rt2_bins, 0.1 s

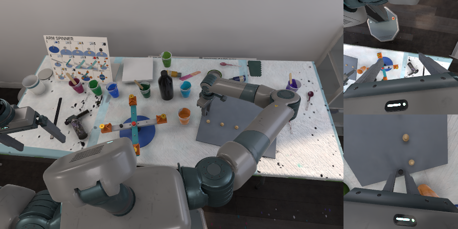R 557 -378 36, 0 0 -100, -62 78 0, 30. L 303 275 485, 0 0 -100, 0 100 0, 128. Base. Camera -55 -139 1098, 51 -3 -86, -18 -98 -7

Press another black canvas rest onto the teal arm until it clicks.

0 128 128 126 128 128 128 195 128 128 128 128 128 128 0 128 128 128
